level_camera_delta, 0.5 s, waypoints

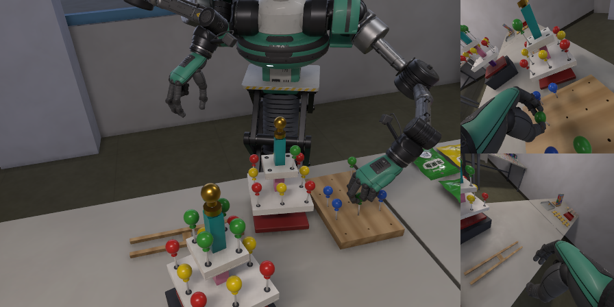R -126 431 859, 5 100 -7, -84 0 -54, 45, tips 15 17 125, 23 77 125, 7 77 125, -10 41 66, -22 39 59. L 313 657 745, -3 99 15, 95 -2 31, 18, tips 15 -31 125, 24 -65 126, 6 -64 126, -10 -40 64, -21 -39 57. Base. Camera 754, -3 56 83, 100 6 0

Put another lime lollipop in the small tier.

R500500500500501500499t500499500i500500500m500500500r500500500l500500500 L468421480501500499485t501485495i498509497m499508497r500500495l501500497 B500500500
